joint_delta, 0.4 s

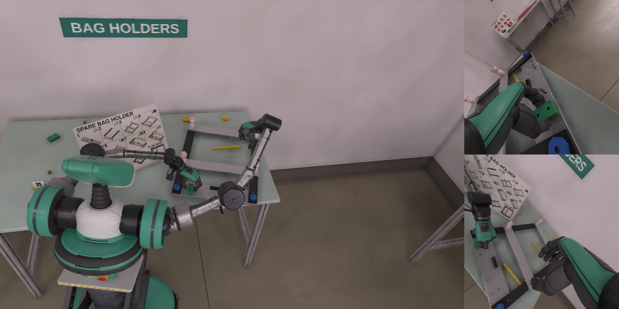R joints 129 66 -51 55 90 -116 -36, 475 -522 356, 0 1 -100, 83 56 1, 45, tips 15 17 124, 21 76 125, 4 76 125, -13 77 122, -28 79 109. L joints 110 -12 -94 71 100 -51 -10, 430 -292 40, 1 0 -100, 0 100 0, 27, tips 16 -25 124, 23 -66 125, 6 -66 125, -10 -43 56, -22 -42 51. Torso joints 130. Base. Camera -633 -414 1401, 70 -3 -72, 7 -99 11

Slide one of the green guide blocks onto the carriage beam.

R500499500499499500499500 L490499493499492508500485t502478493i499512496m499510497 B500500500
